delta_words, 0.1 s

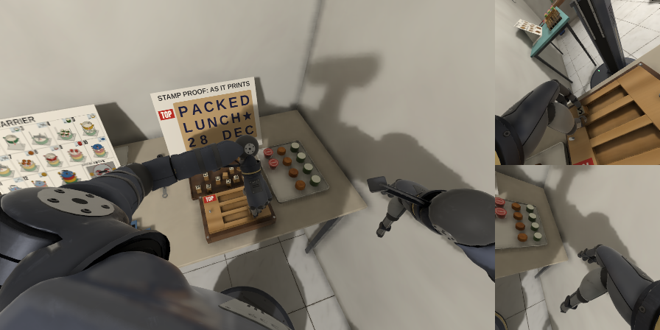R 328 448 208, 0 100 0, 49 0 87, 96, tips 15 -12 123, 21 106 124, 4 106 125, -13 107 122, -28 104 102. L 17 630 299, 0 100 0, -32 0 95, 12, tips 15 -28 124, 16 -65 125, 7 -45 63, -10 -43 56, -22 -41 51. Base. Head 29 52. Camera 709, 0 79 61, 100 0 0

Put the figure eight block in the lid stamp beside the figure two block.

R right 0 L left 1 up 18 away 7 ccw 5 open 1t500501500i500498500m500502507r500502506l501502505 B500500500
